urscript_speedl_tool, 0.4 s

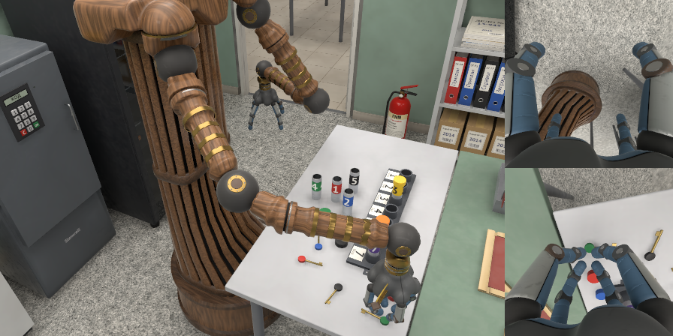R 309 1071 713, 0 100 0, -12 0 99, 22, tips 0 -21 179, 21 0 179, 0 21 179, -21 0 179. L 0 1186 1952, 0 100 0, 77 0 63, 195, tips 0 110 179, 110 0 179, 0 -110 179, -110 0 179. Base. Camera 1937, -4 61 79, 100 6 0

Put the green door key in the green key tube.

speedl(in_tool([0.000, 0.003, 0.054, 0.00, 0.00, 0.00]), a=5) # right
rq_move(227) # right
set_thumb([0.000, 0.000, 0.000]) # right
set_index([0.000, 0.000, 0.000]) # right
set_middle([0.000, 0.000, 0.000]) # right
set_ring([0.000, 0.000, 0.000]) # right
speedl(in_tool([0.000, 0.000, 0.000, 0.00, 0.00, 0.00]), a=5) # left
rq_move(0) # left
set_thumb([0.000, 0.000, 0.000]) # left
set_index([0.000, 0.000, 0.000]) # left
set_middle([0.000, 0.000, 0.000]) # left
set_ring([0.000, 0.000, 0.000]) # left
set_base([0.000, 0.000, 0.000])
